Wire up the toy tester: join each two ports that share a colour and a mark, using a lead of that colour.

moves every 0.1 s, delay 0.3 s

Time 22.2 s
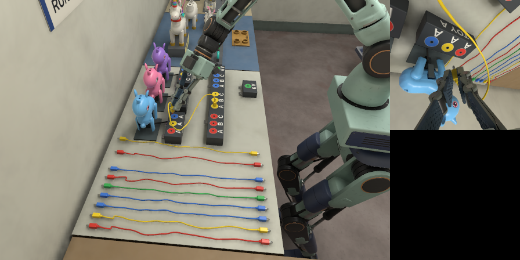C544 R488660446450575457565500424011e576539460

hold
hold
hold
R501505500499500501500
R501510501
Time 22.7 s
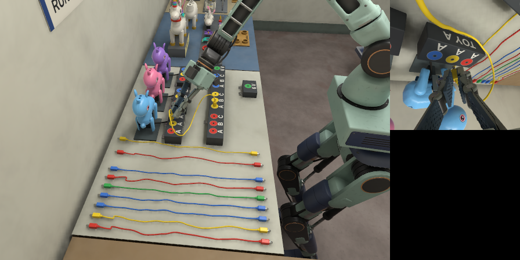C544 R488668447447573457562500422011e574544465

R501510501499500501500
R501507501
R501506500
R500505500
hold
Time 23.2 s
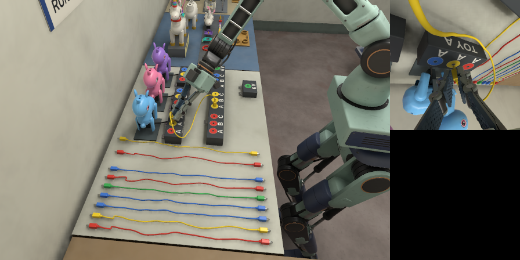C544 R488671447446572456562500422011e573547467

hold
R499510500
R499516500
R500520500
R500523500
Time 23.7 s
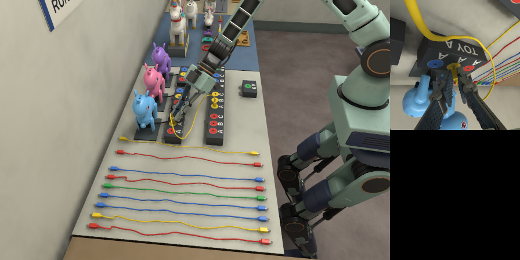C544 R488672447445571456563500422011e573548468

R500519500
hold
hold
R500509500
R500501500
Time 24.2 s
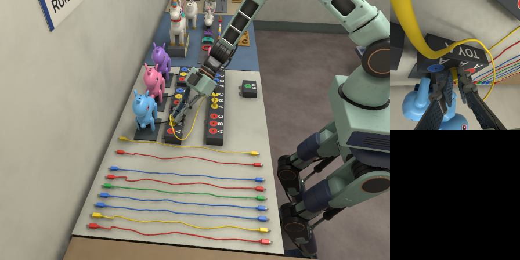C544 R488674447443569455563500422011e572551471

R500499500
hold
hold
hold
R500500501500500500515
